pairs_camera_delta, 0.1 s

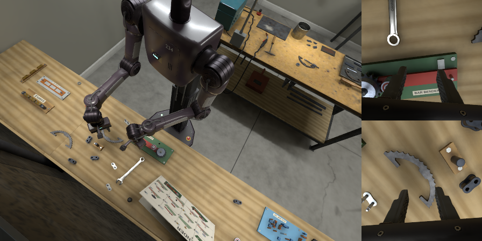R -462 66 1089, -11 42 90, -89 35 -27, 42. L -255 141 1080, -12 41 90, -70 -68 22, 47. Base. Camera 1967, 11 -42 -90

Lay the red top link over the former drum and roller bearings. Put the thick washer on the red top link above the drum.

R: position x=+0 y=+0 z=+0 rotation rx=-0.1 ry=+0.0 rz=+0.0 | L: position x=+1 y=+0 z=+0 | base forward=+19 left=-35 turn_left=-6.2
